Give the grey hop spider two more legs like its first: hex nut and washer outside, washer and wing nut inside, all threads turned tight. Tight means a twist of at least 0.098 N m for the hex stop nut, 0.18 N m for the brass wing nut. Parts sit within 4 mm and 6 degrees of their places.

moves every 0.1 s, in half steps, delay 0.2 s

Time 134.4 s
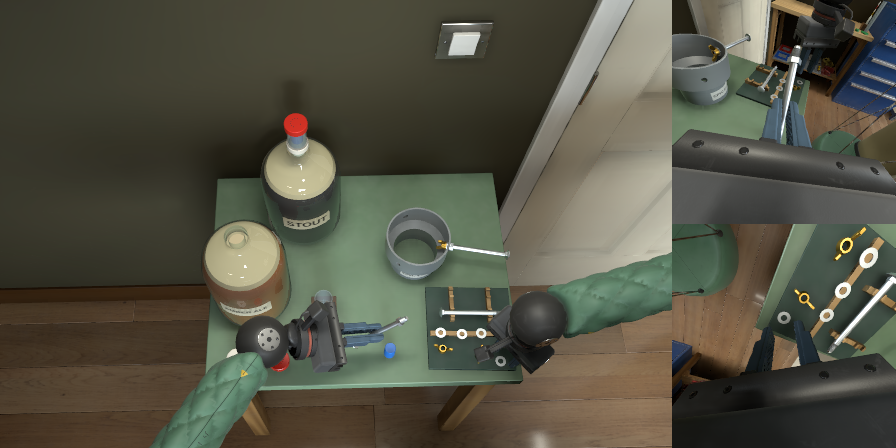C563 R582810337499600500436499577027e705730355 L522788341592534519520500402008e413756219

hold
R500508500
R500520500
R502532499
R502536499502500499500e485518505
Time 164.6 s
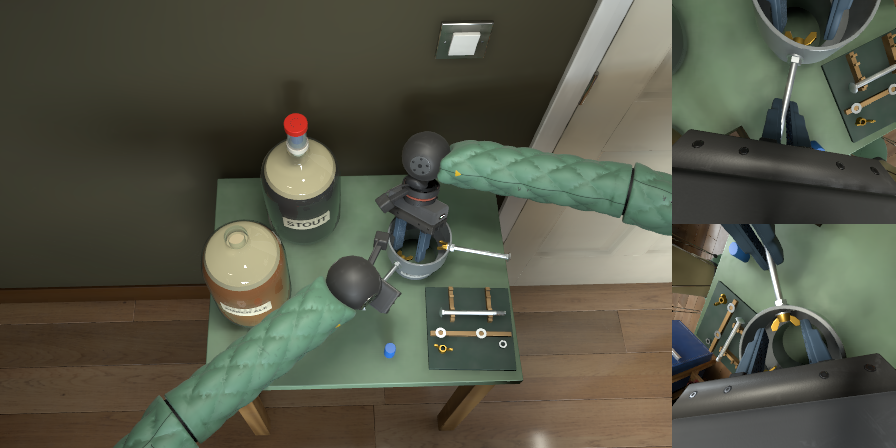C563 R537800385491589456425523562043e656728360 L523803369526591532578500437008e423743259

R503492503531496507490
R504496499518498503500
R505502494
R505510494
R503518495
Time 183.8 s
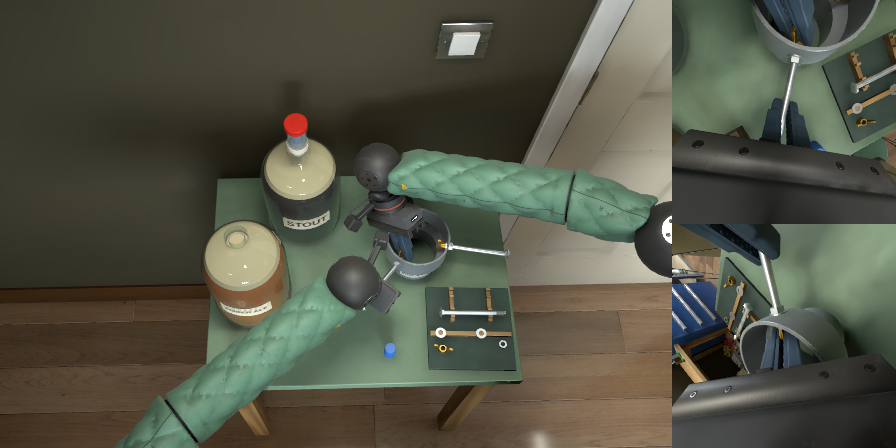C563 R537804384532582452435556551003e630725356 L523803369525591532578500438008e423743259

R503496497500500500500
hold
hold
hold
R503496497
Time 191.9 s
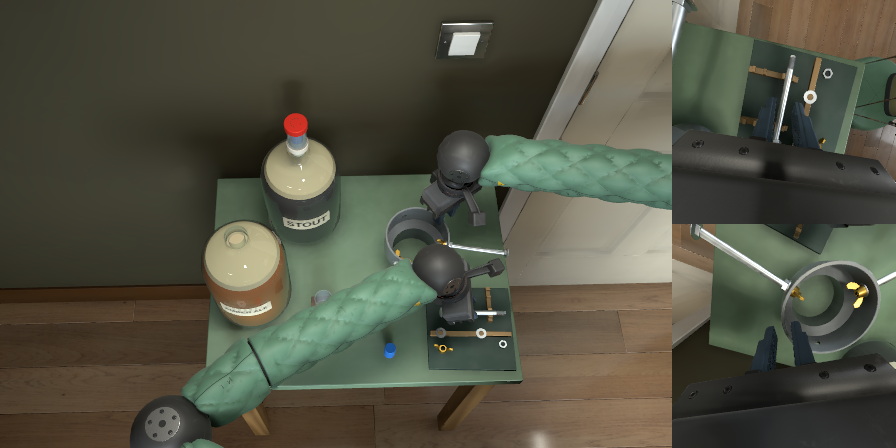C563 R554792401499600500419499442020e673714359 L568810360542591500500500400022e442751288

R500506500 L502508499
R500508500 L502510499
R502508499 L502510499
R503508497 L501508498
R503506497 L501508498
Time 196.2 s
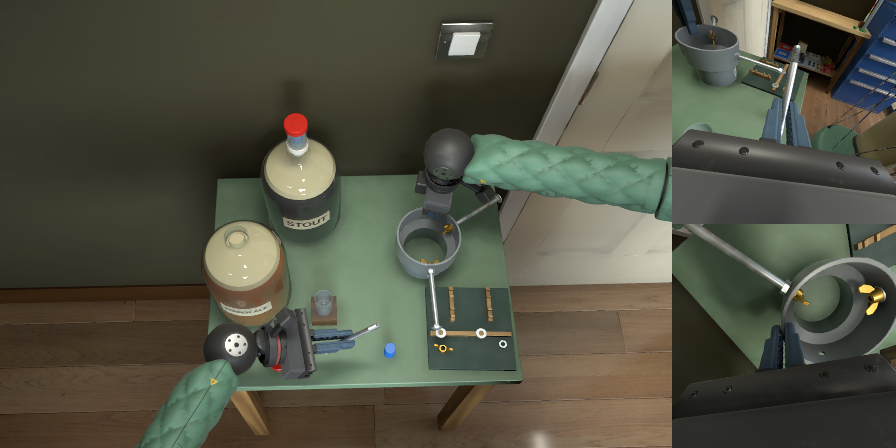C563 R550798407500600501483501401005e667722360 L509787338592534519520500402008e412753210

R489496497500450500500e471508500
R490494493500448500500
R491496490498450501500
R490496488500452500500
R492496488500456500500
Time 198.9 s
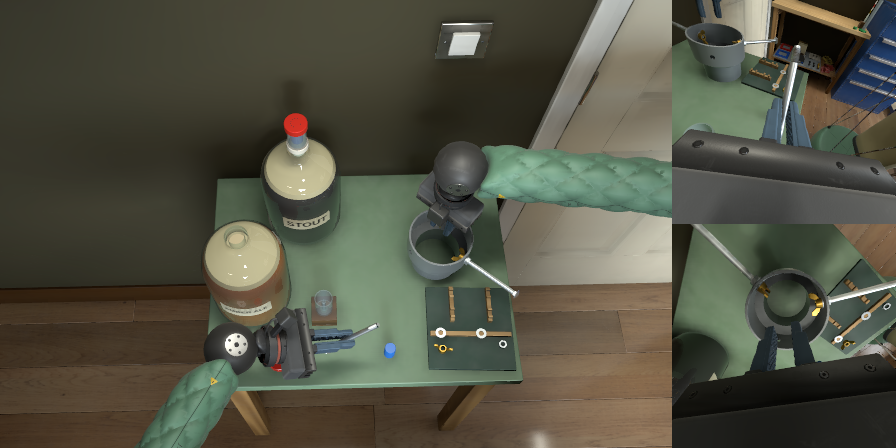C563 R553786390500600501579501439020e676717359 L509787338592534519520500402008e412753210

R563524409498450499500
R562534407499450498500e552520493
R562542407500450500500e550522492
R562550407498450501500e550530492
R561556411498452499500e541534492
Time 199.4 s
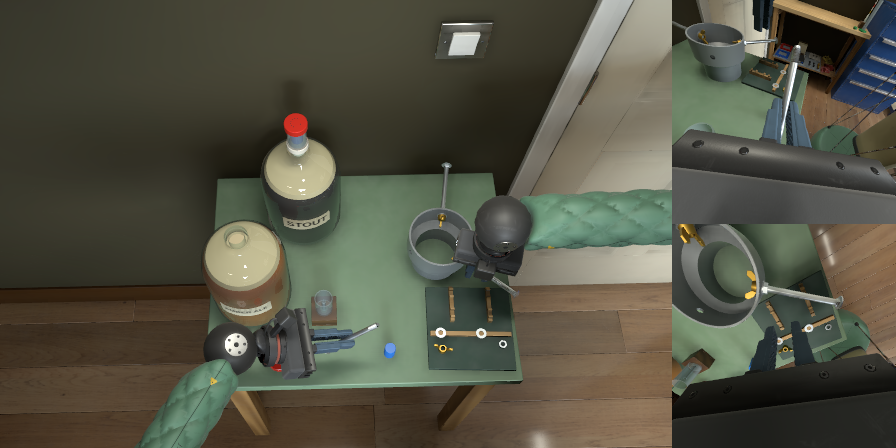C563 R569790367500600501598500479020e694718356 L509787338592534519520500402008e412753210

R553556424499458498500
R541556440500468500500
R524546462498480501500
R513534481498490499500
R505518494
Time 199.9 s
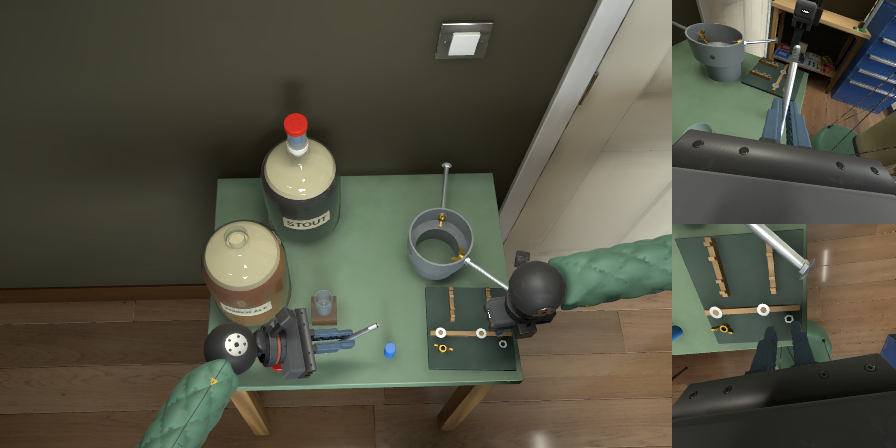C563 R583805346500600501598500518020e706725354 L509787338592534519520500402008e412753210

hold
R502498499
hold
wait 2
R502508499
R501520498502500501500
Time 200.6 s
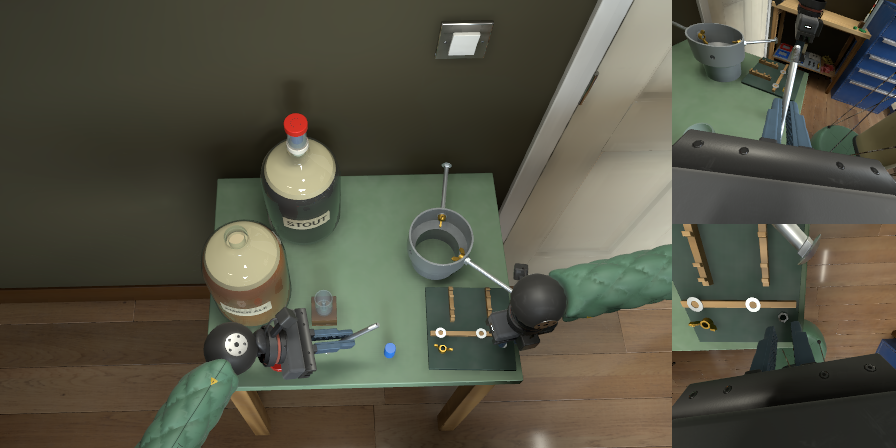C563 R584810344500600499597500523020e707728354 L509787338592534519520500402008e412753210

R501532498
R501536498
R502532499
R502522499
R502510499
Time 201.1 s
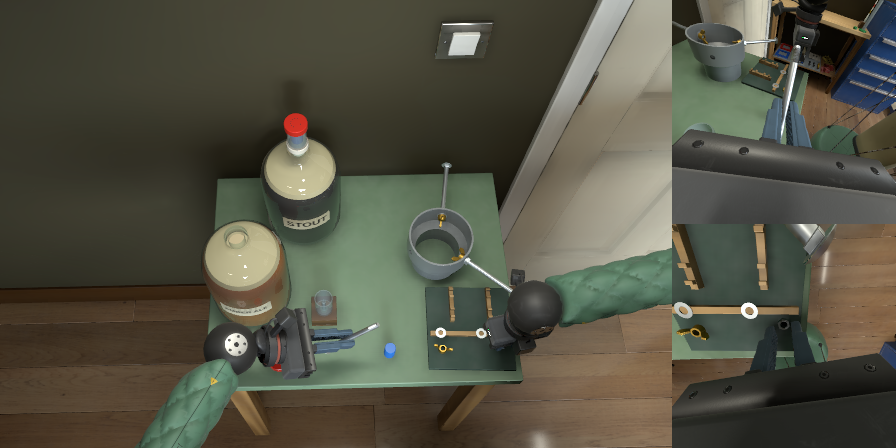C563 R584817344500600500597500523020e706732354 L509787338592534519520500402008e412753210

hold
hold
R501496498500502500480
hold
hold
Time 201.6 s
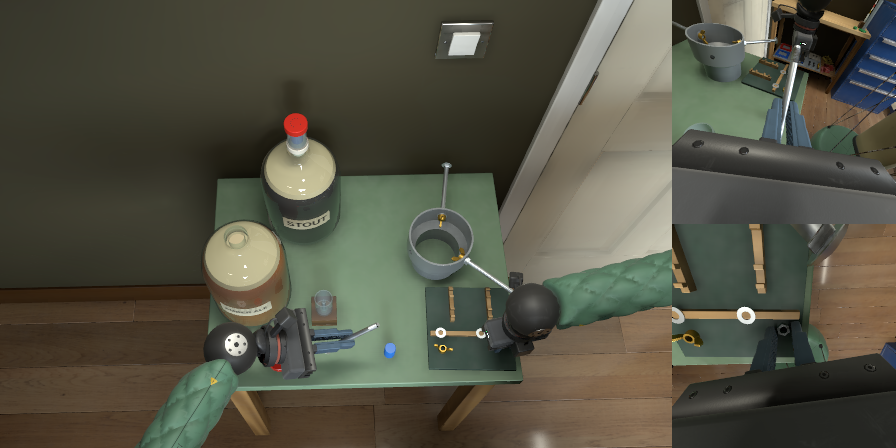C563 R584820344500600500597500522020e706734354 L509787338592534519520500402008e412753210

R502498499
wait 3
R501488498
R499474498501498502500e496484501
R491448498499494504500
R479420498498488509500
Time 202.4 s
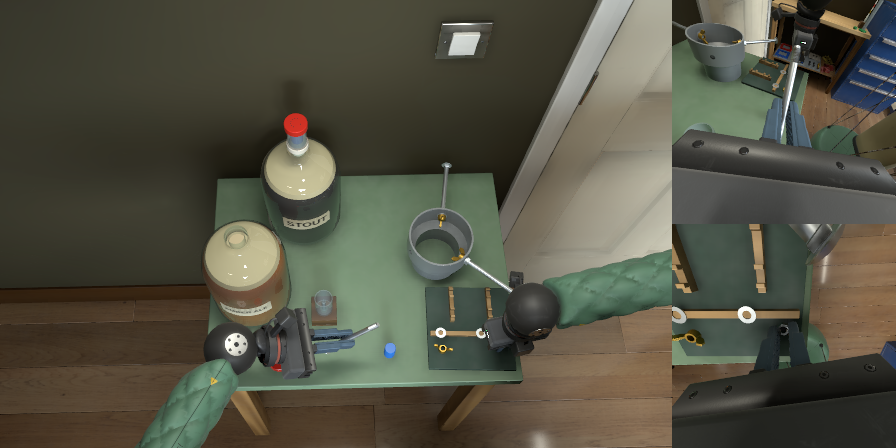C563 R584818344500600500598500522013e706734354 L509787338592534519520500402008e412753210

R457390496499474519500
R434368496500462527500
R417360495502454535500e486472502
R407366494503450539500e474480505
R402380493506448542500
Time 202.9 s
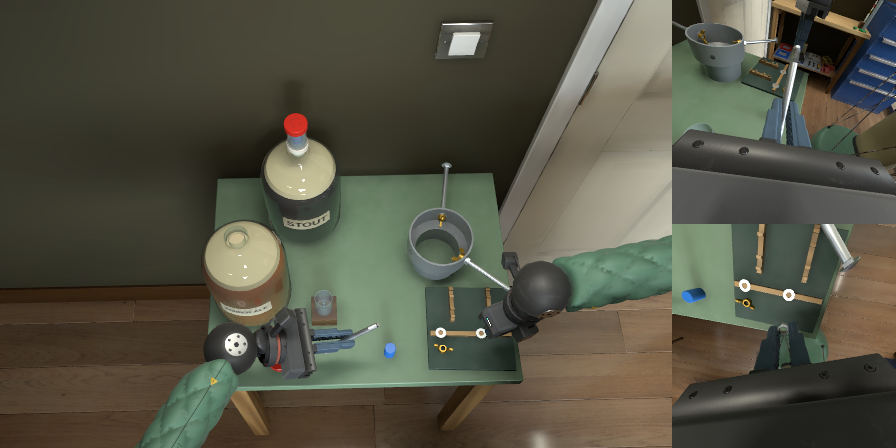C563 R573793344485599498589514542013e706725354 L509787338592534519520500402008e412753210

R404400493510448543500
R405424495515448544500
R405444495517450545500
R402468493521454544500e455560515
R406486492523458543500e454566514
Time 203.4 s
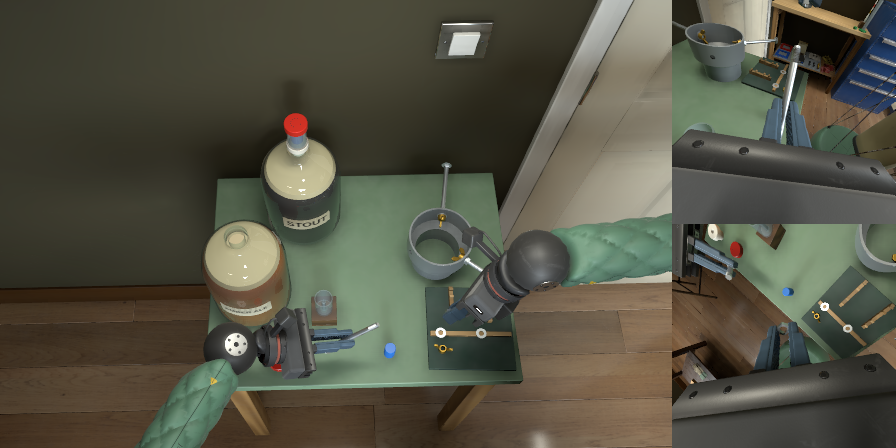C563 R548767343453588492551535578013e700724356 L509787338592534519520500402008e412753211

R416504491521466536500e453566512
R429516494517474528500e455564509
R448520492509484518500e458548506 Le501502510
R467518493505494509500
R483514492 L503496497
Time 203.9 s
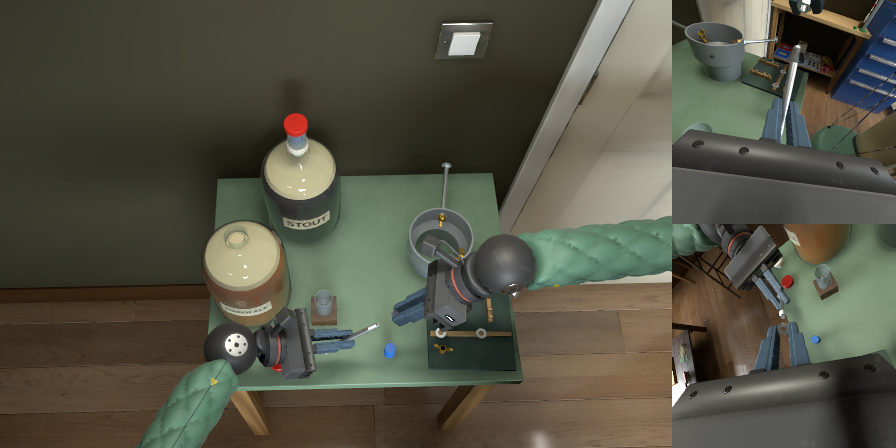C563 R526766341431572487513530594013e689738359 L509787338592534519520500402008e412754210

R494508495
hold
hold
hold
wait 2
R504496499
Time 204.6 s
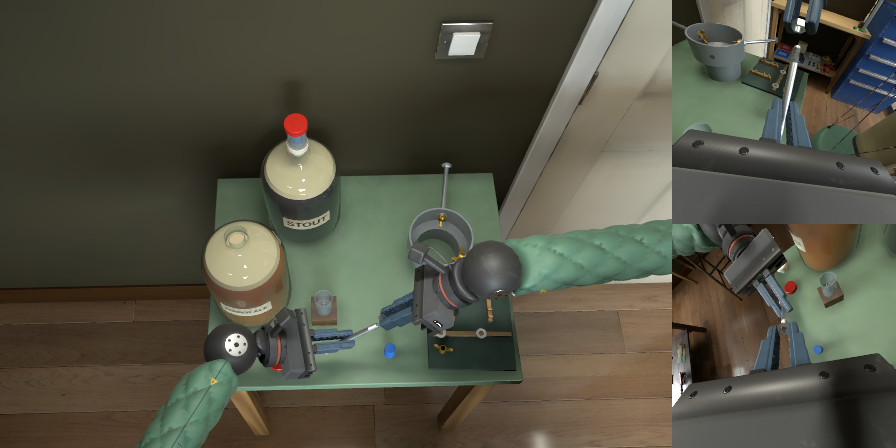C563 R522769341430570487512529595013e686741359 L509787338592534519520500402008e412752210

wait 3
R503502497
R503508495
R500512492
R498512492
R496510493
R494506495
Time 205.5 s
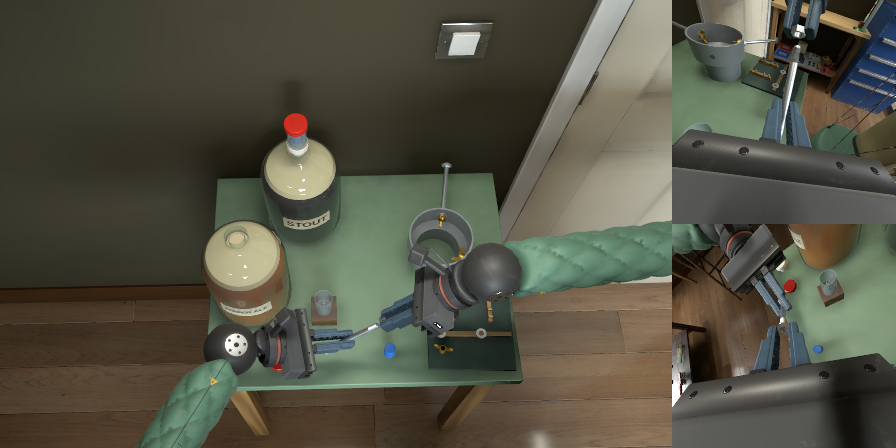C563 R522771340430570487512529595013e686742359 L509787338592534519520500402008e412752210

R497502497
R499502498
R499500498501500502500
R501498498496504501500
R501498498476524497500
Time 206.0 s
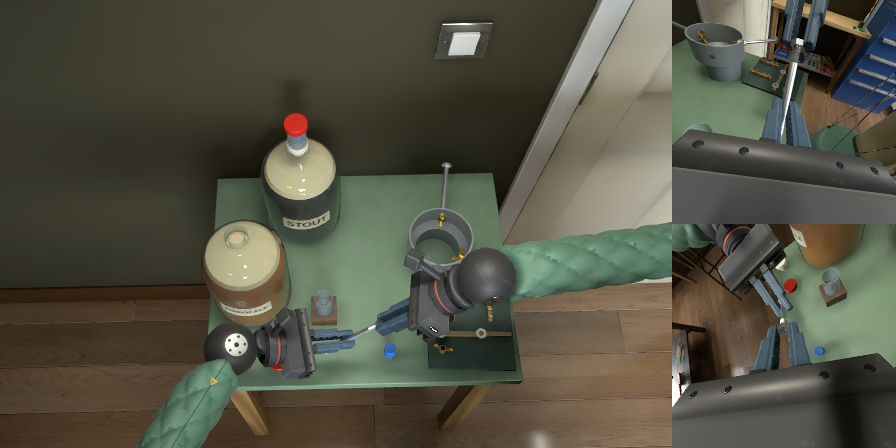C563 R521773339430570487512529595013e684744359 L509787338592534519520500402008e412752211

R501496498454548491500
R499496496434566488500e490506501
R499496496425576487500
R499496496421580486500
R501496498423580485500
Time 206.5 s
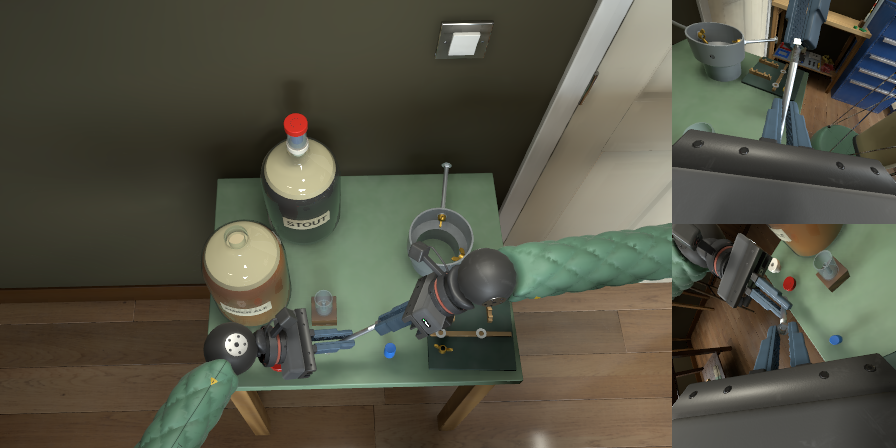C563 R520773339430570487539553575013e684745359 L509787338592535519520500402008e412752210

R499496498421580486500
R499496498421580486500e490510501
R499498498421580486500
R499496498423580485500
R500496500421580486500
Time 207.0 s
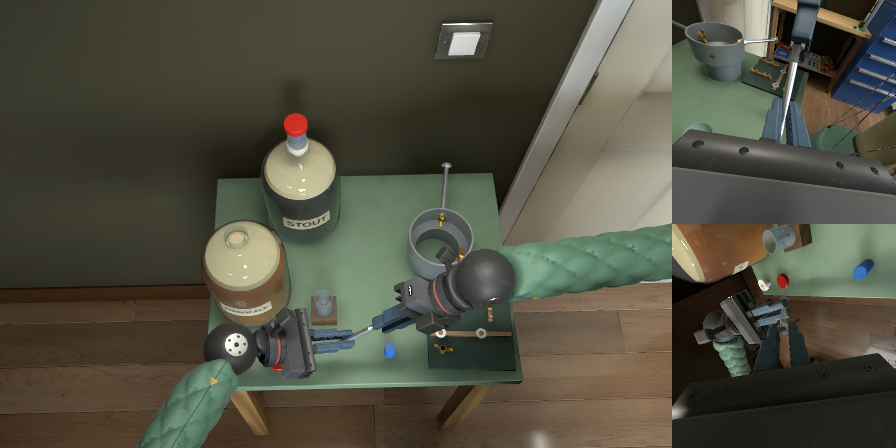C563 R520773339430570487571568484013e683746359 L509787338592535519520500402008e412752211

R500496500421580486500
R501498502421582486500e492510500
R501498502421580486500
R502498501420582484500
R502498501423580485500
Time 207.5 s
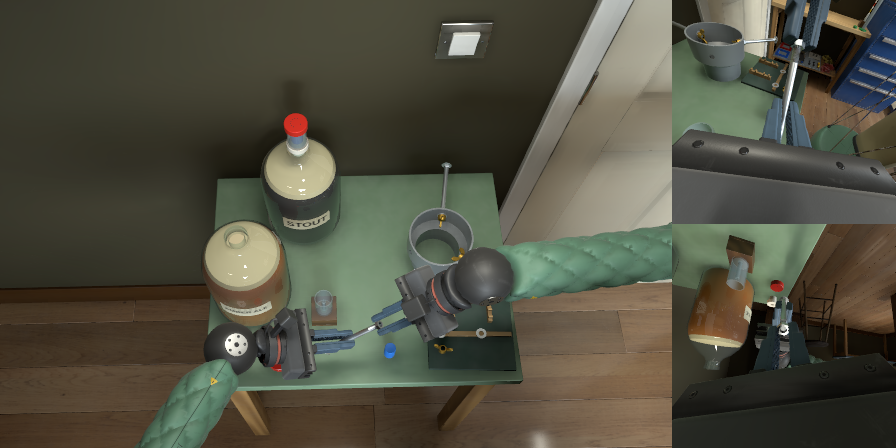C563 R519772339430571487536519409013e682748359 L509787338592535519520501402008e412752211

R502498501423580485500
R502500501421580486500e496516499
R502498501421580486500
R504498499420582484500
R504498499422580483500
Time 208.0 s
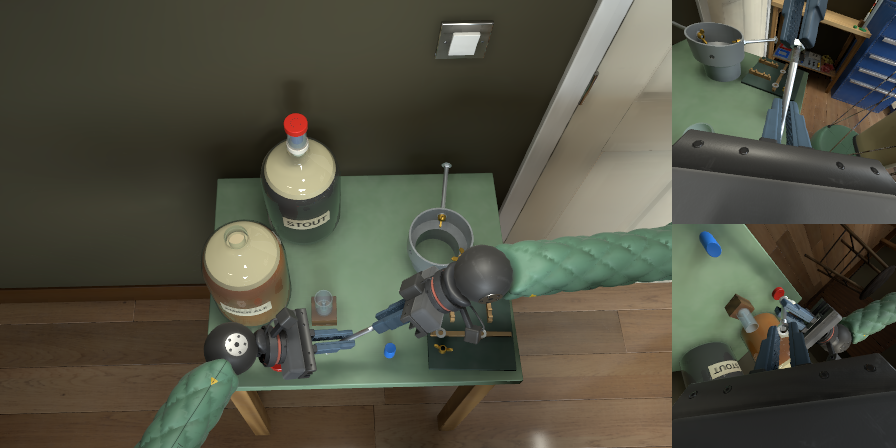C563 R519773340430571486466451419013e682751359 L509787338592535519520501402008e412753211

R504498499423580485500
R506498498423578485500e498514499
R506498498421580486500
R506498498423580485500
R506498498420580484500
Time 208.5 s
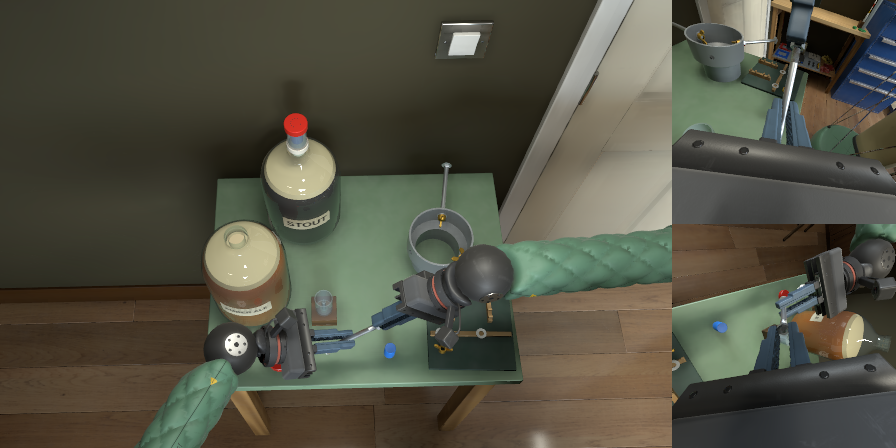C563 R520773340430570486428431508013e682754359 L509787338592534519519501402008e412753211

R506496498425574487500e498512499
R505496496436564488500
R505494496460542491500
R506494498484518496500
hold
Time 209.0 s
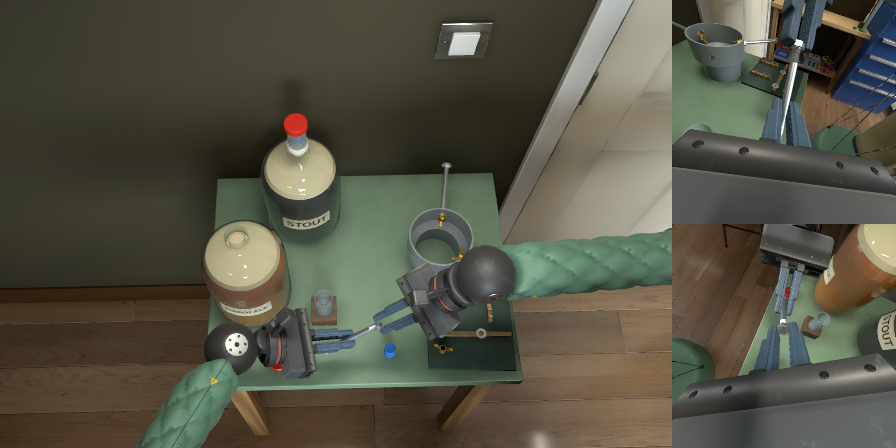C563 R520773340430570486456473585013e683756358 L509787338592534519520500402008e412752211

hold
R502496499
hold
R503496497
hold
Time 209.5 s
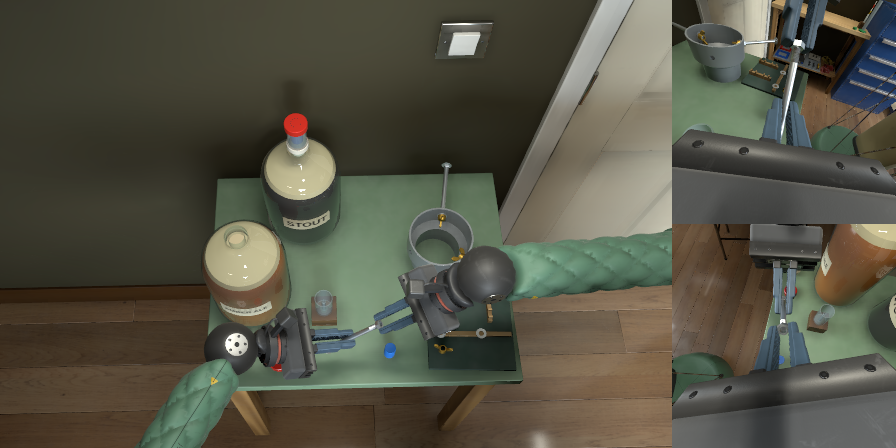C563 R520773340430570486462480590013e683757358 L509787338592534519520500402008e412753211

R504496499500500500510
R504496499500500500509
hold
hold
hold
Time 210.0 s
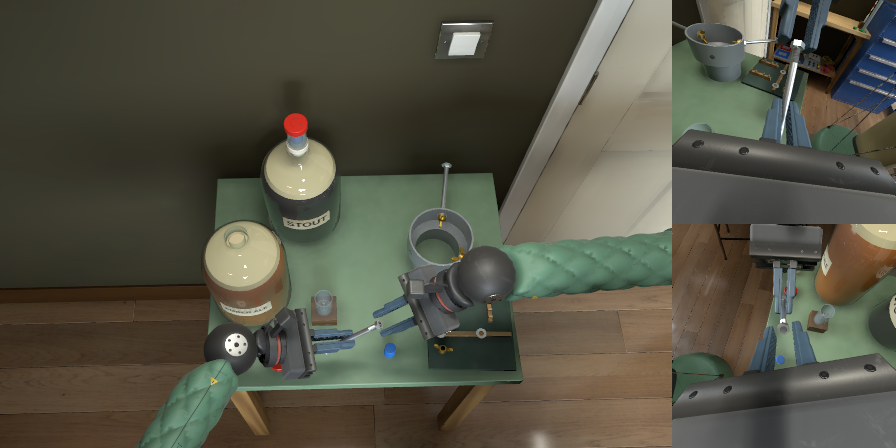C563 R521773340430570486462480591022e683756358 L509787338592534519520500402008e412752211

R503498497518482503500
R504496499544456508500
R504496499564434512500
R502496499575424515500
R502496499580420516500e494492502
R502496499582420516500
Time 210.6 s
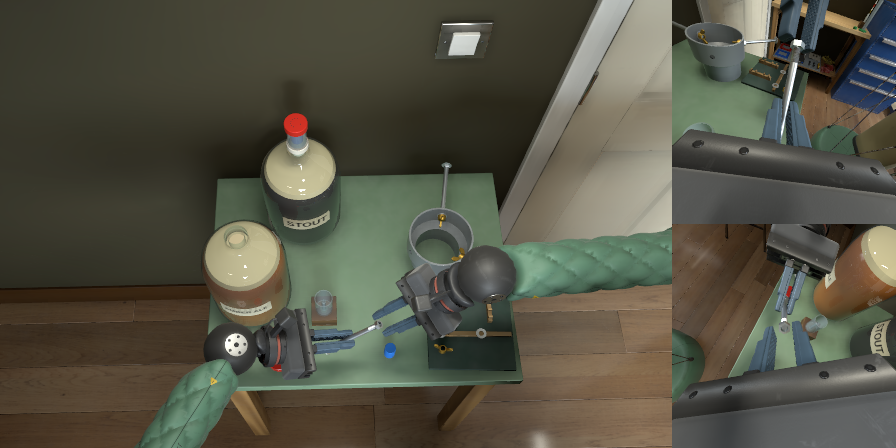C563 R521773340430570486442456569022e683755358 L509787338592534519520500402008e412752210

R501496498582420516500
R501498496580418516500
R501496498579420514500e492490502
R501496498580420516500
R501496498582420516500
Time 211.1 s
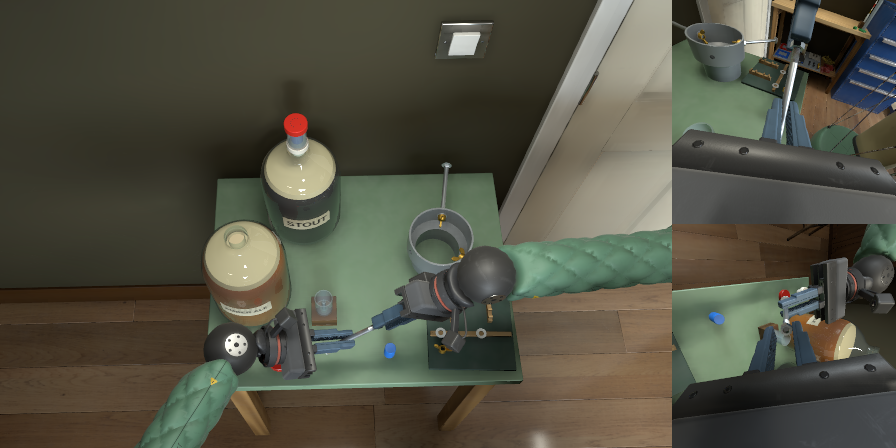C563 R521773340430570486434430474022e683753359 L509787338592534519520500402008e412752210

R499498496580420516500
R499496496582418516500e492490502
R499498496579420514500
R501496498582420516500
R501496498580418516500
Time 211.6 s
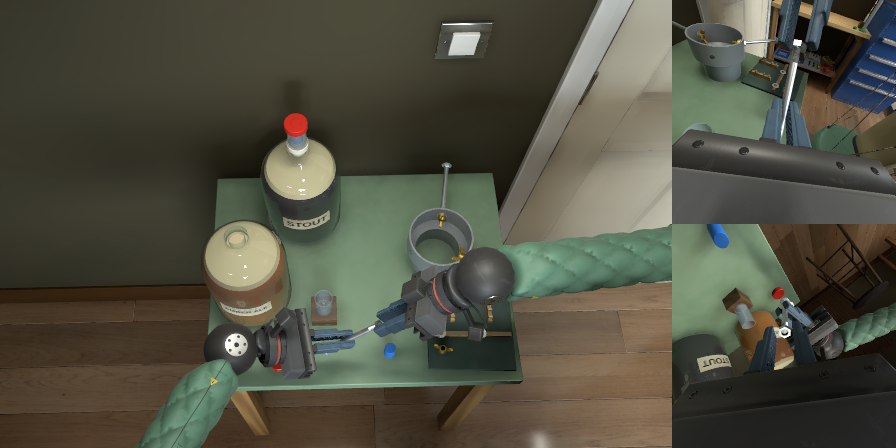C563 R520773340430570487489472405022e683750359 L509787338592534519520500402008e412753210

R504496499579420514500
R502496499579420514500
R501496498580420516500e496494501
R501498498580418516500
R503498497580420516500
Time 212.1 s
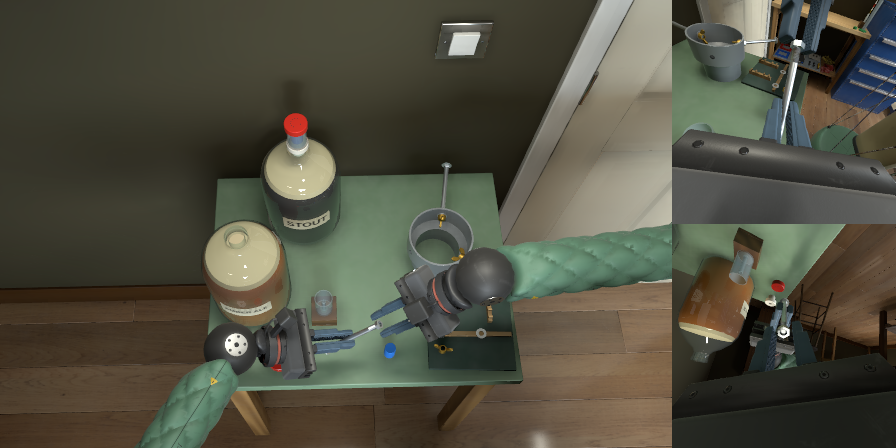C563 R520773340430571487555542428022e683747359 L509787338592534519520500402008e412753210

R503498497582418516500
R502496499582418516500
R502496499581418514500
R501498498582418516500e490496501
R501498498580420516500
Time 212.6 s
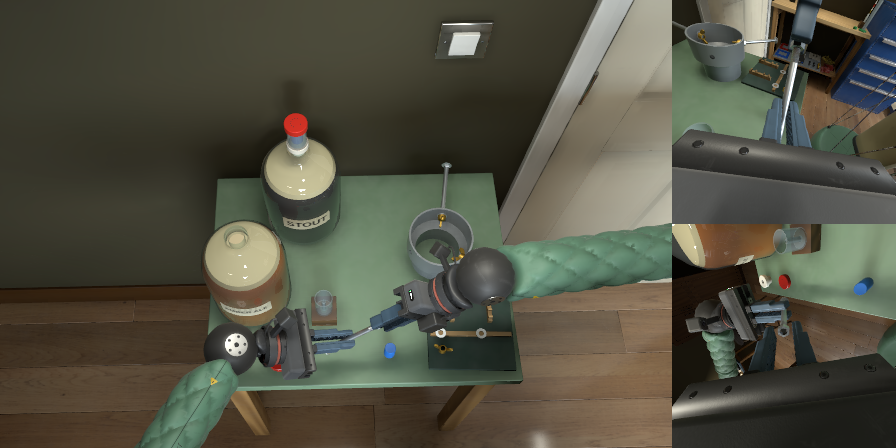C563 R520773340430570487567571521022e684746359 L509787338592534519520500402008e412752210

R504496499580422516500
R504496499564438512500
R501496498537464506500
R501496498500500500478
R501496498467534493500
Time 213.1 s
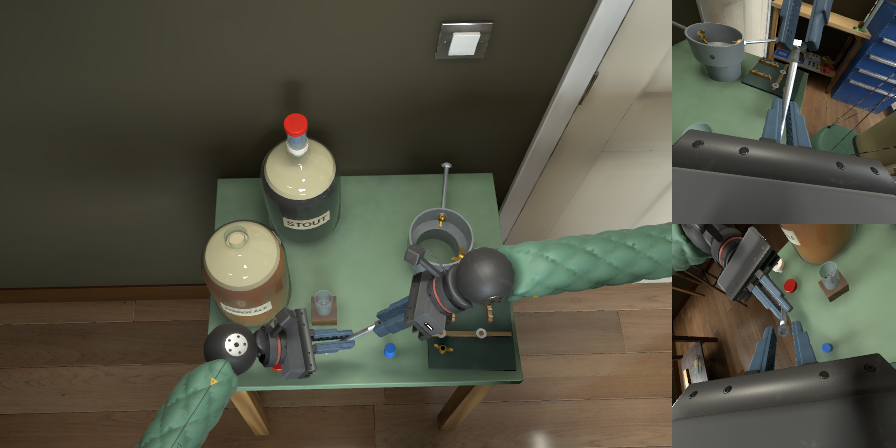C563 R520773340430570487517535592022e684744359 L509787338592534519520500402008e412752211

R504498499443558490500e492504500
R502496499430570487500
R502496499423576487500
R501496498421580486500
R503498497421580486500
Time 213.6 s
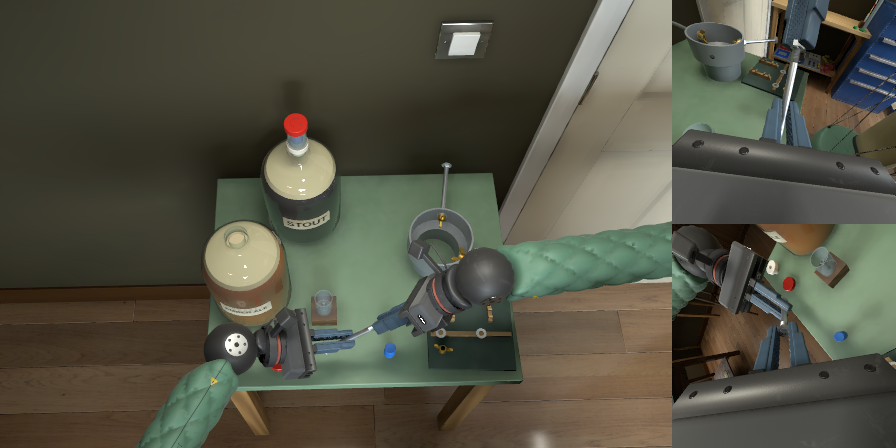C563 R520773340430570487545558568013e684744359 L509787338592534519520500402008e412752211

R501498498421580486500e492510500
R502498499421580486500
R502496499421580486500
R504498499421580486500
R504498499421582486500
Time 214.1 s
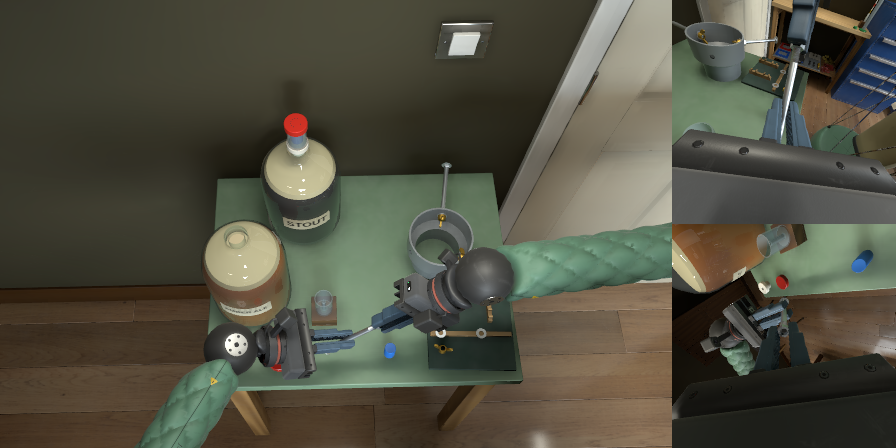C563 R520773340430570487571566474013e683746359 L509787338592535519520500402008e412753211

R502498499421582486500e494512500
R502496499423580485500
R501496498423578485500
R501498498421580486500e494516500
R502498499421580486500
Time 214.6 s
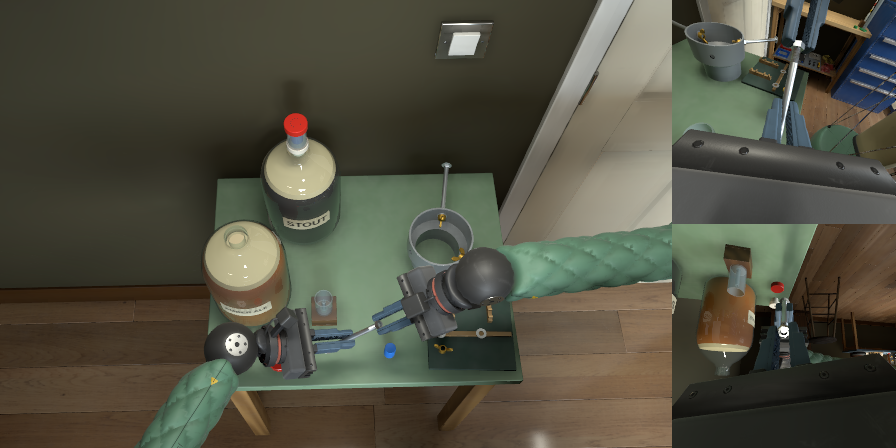C563 R520773340430570487529511405013e683748359 L509787338592535519520500402008e412752211

R504498499423580485500
R503498497423580485500
R503498497421580486500e494510500
R501498498421578486500
R502496499423578485500 L502494499499498498500
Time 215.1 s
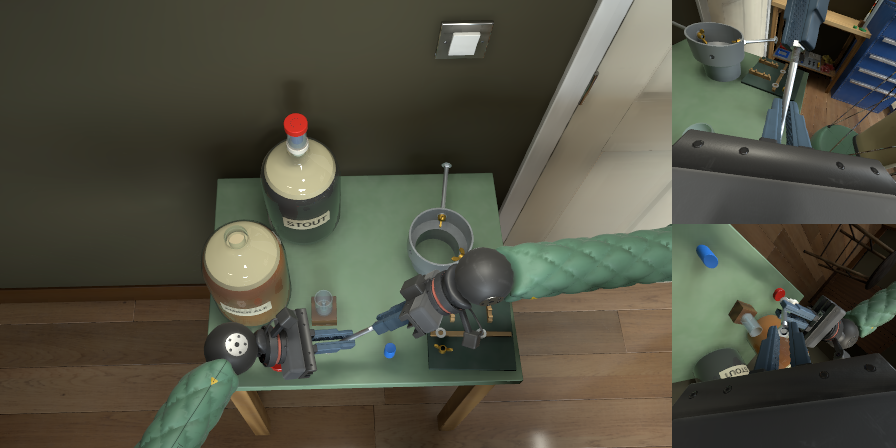C563 R520773340430570487459446427013e683751359 L509787338592535519520501402008e412752211

R501496498420580484500
R503498497420580484500 L502496499
R503498497421580486500
R501498498423578485500e491520498
R501496498425576487500
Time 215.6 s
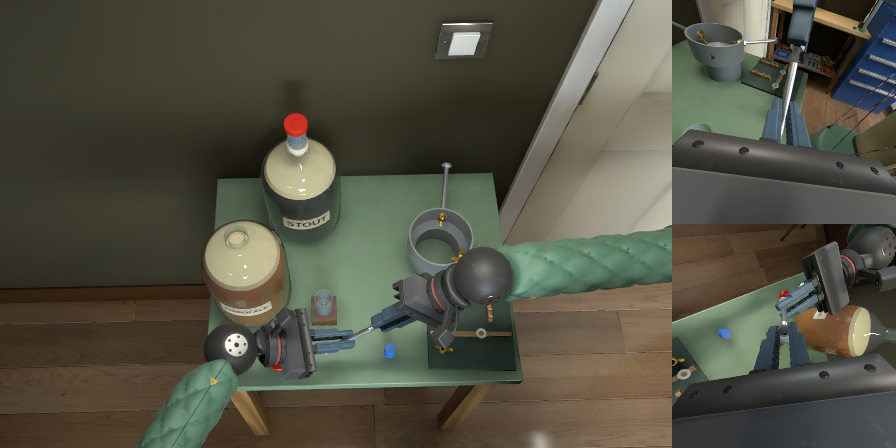C563 R520773340431571487428433519013e682754359 L509787337592534519520500402008e412752210

R501496498431570487500e496514499
R503498497445554491500
R503498497469530494500
hold
hold
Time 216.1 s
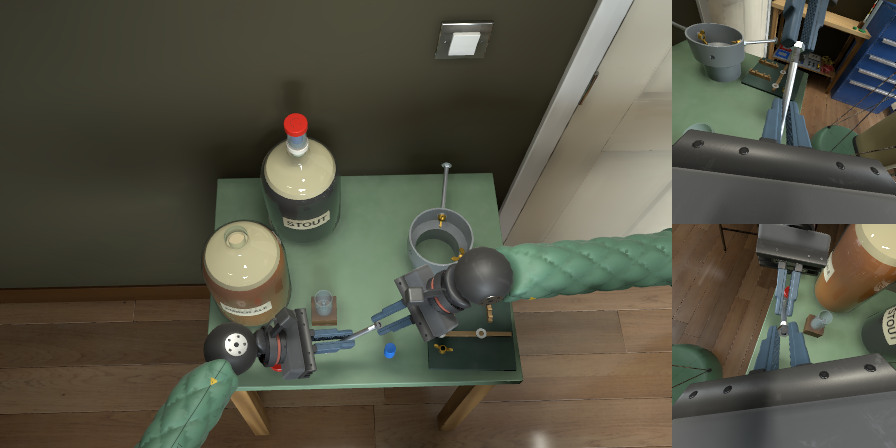C563 R520773340430570487459476588013e682757358 L509787338592534519520500402008e412752211

R501496498524474505510
R501496498551450510509
R501496498567432514500
R504498499575424515500e494488502
R504498499579420514500
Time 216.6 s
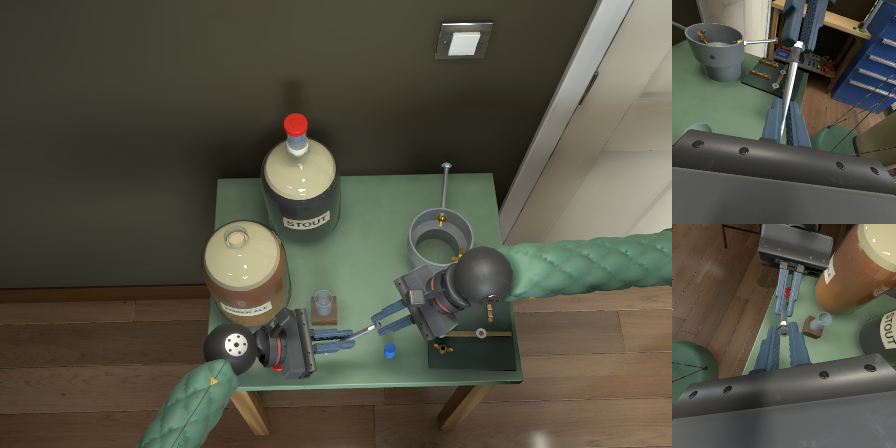C563 R520773340430570486449465579019e681757358 L509787338592534519520500402008e412752210

R504496499582420516500
R502496499580420516500
R502498499580420516500
R502496499579420514500e492488502
R503496497579420514500
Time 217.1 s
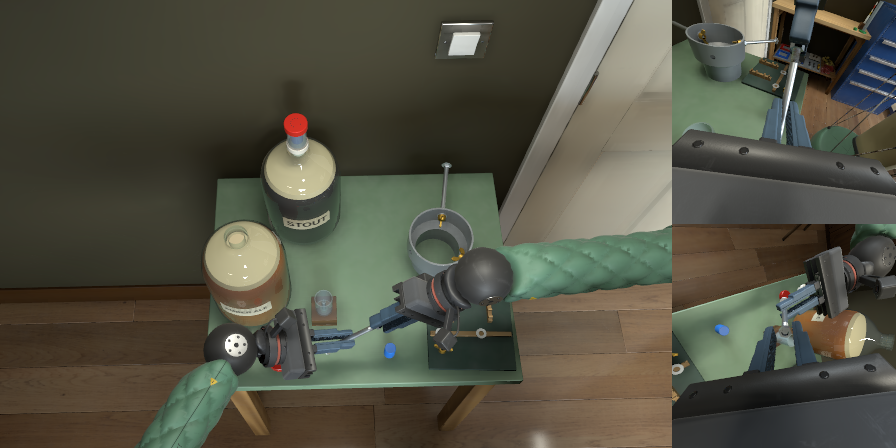C563 R520773340430571487430429491022e682753359 L509787338592534519520500402008e412752210

R504496499580420516500
R502498499578422517500
R502496499580420516500
R501496498579420514500e492488502
R501498498579420514500
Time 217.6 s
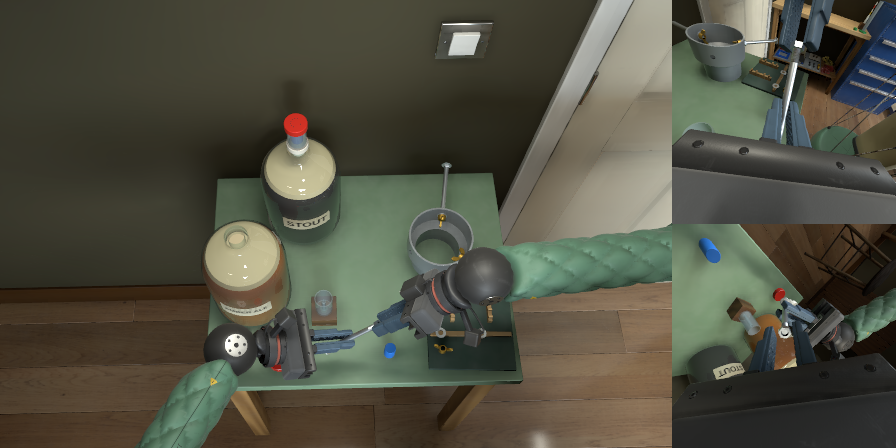C563 R520773340430570487476460412022e683751359 L509787338592534519520500402008e412752210

R501496498577422515500
R503496497580420516500
R504496499580420516500
R502496499577422515500e496498501
R501496498577422515500
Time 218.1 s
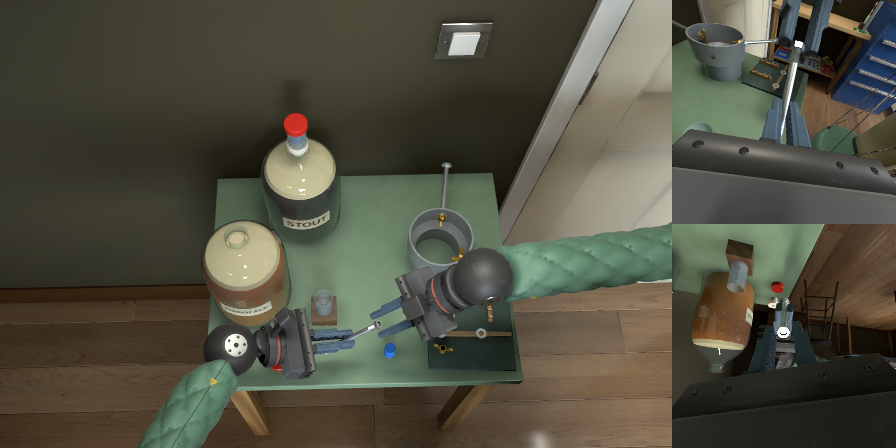C563 R520773340430570487545530416022e683748359 L509787338592534519520500402008e412753210

R501498498579420514500
R503498497579420514500
R501496498580420516500e496496501
R501496498580420516500
R504498499579422514500
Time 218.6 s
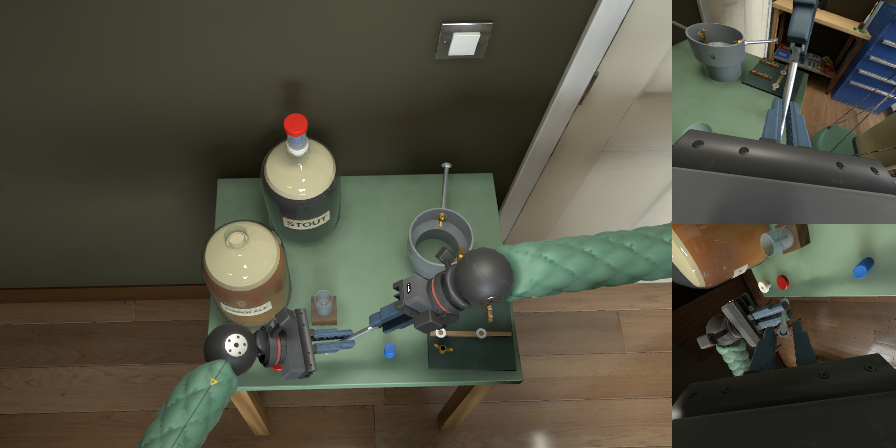C563 R520773340430570487571571500022e683746359 L509787338592534519520500402008e412753210

R504496499579420514500
R502496499573426514500
R501496498562438513478
R501498498522478504500
R501496498476526495500e490502501
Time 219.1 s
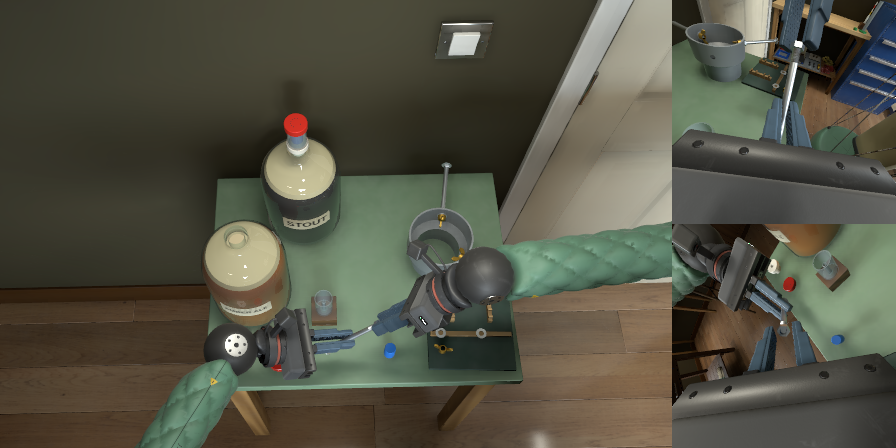C563 R520773340430570486530546584022e683745359 L509787338592534519520500402008e412752210

R502496499440560488500
R502498499427574486500
R504498499423578485500e492508500
R502496499423578485500
R502496499421580486500
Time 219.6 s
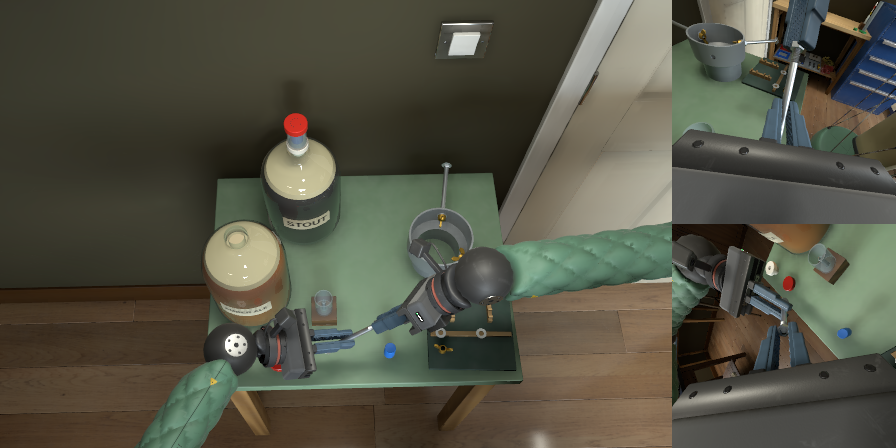C563 R520773340430570487549561563013e683745359 L509787338592534519521500402008e412752210

R502498499423580485500
R504498499423580485500
R504498499421580486500e494510500
R502498499421580486500
R502498499421582486500
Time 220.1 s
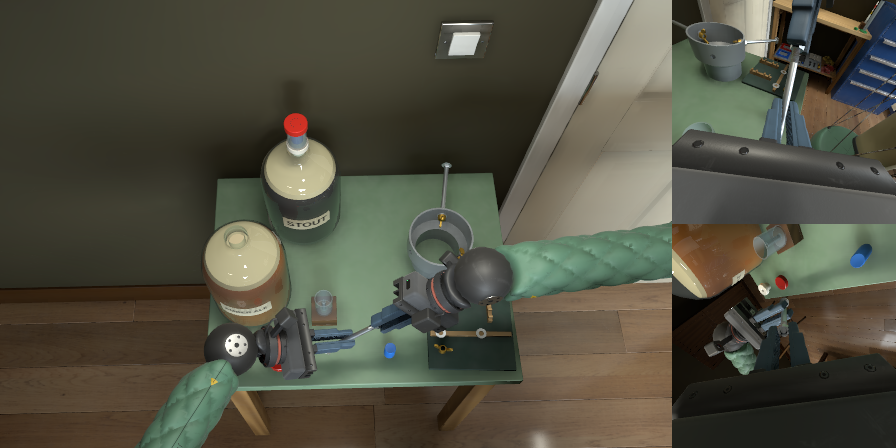C563 R519773340430570487570564468013e683746359 L509787338592534519521500402008e412752210

R501498498423580485500
R503498497421582486500
R504498499421582486500
R504498499421580486500e496514499
R502498499421580486500
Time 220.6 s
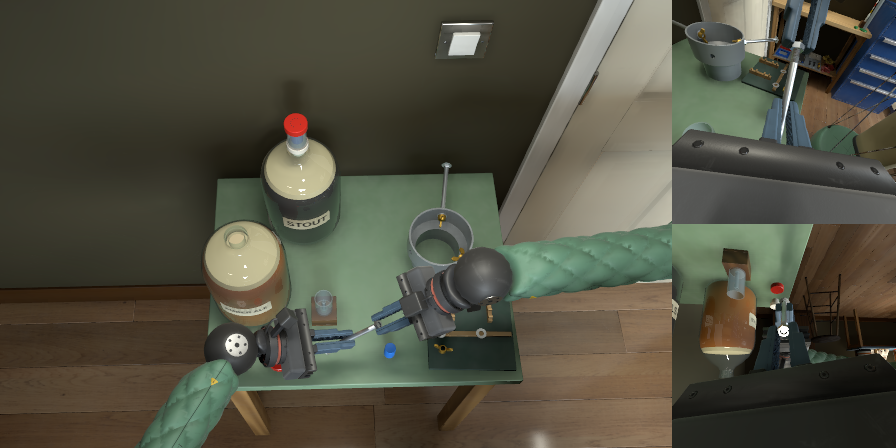C563 R519773340430571487525507403013e683748359 L509787338592535519520500402008e412753211

R501498498421580486500
R503498497423578485500
R503498497423580485500e494512500
R503496497422580483500
R501496498420580484500
